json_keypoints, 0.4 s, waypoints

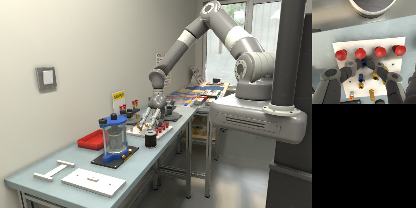R 556 -9 895, 0 2 -100, -14 99 3, 10, tips 0 -18 176, 30 123 158, 0 15 179, -30 124 157. Base. Camera -173 772 1257, 67 -71 -22, -73 -69 -3
{"arm": {"points": [556.7, -12.1, 1015.4, 558.1, -23.9, 895.0, 554.0, 5.7, 895.8], "thumb": [0.0, -17.7, 176.3], "index": [30.3, 123.2, 158.2], "middle": [0.0, 15.4, 178.8], "ring": [-30.3, 123.8, 157.5]}, "base": [0.0, 0.0, 0.000]}

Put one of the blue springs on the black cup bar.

{"arm": {"points": [559.9, -18.6, 1042.0, 560.5, -25.5, 921.8, 558.0, -5.7, 922.3], "thumb": [0.0, -14.6, 174.7], "index": [30.3, 114.2, 165.4], "middle": [0.0, 11.0, 176.4], "ring": [-30.3, 112.0, 166.7]}}
